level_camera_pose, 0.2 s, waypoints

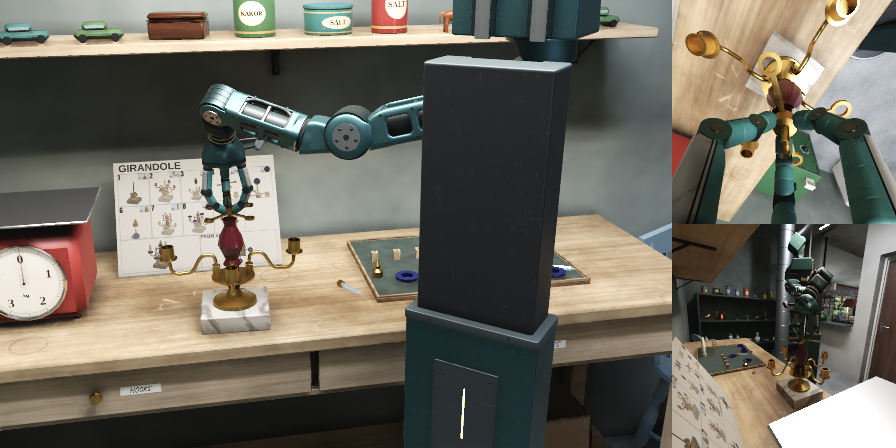R -238 494 1496, 2 100 1, 18 1 -98, 17, tips 0 -17 152, 16 9 151, -13 7 151. Base. Camera 761, 0 34 94, 100 1 0
R441623624502600501518501402017t500500500i500500500m500500500 B500500500

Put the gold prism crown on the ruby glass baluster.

R441626624502600501518501402002t501514493i480487488m518494490
